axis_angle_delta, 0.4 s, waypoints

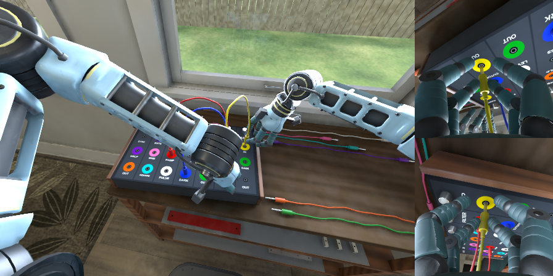R 534 -72 109, 0 35 -94, -97 -23 -9, 29, tips 19 -25 131, 19 21 131, -19 12 134, -19 -12 133. L 375 15 108, 34 -6 -94, 45 88 11, 23, tips 19 20 131, 19 -20 131, -19 -12 133, -19 12 133. Base. Camera 131 13 536, 66 12 -75, 18 -98 0

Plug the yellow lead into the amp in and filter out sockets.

right position: 0.0 0.0 -0.6; gripper: 2.9; index: 0.0 0.0 0.0; middle: 0.0 -1.3 -0.5; ring: 0.0 1.2 -0.5
left position: 0.0 0.0 -0.6; gripper: 2.3; thumb: 0.0 0.0 0.0; index: 0.0 0.0 0.0; middle: 0.0 1.5 -0.6; ring: 0.0 -1.5 -0.6
base: 0.0 0.0 0.0
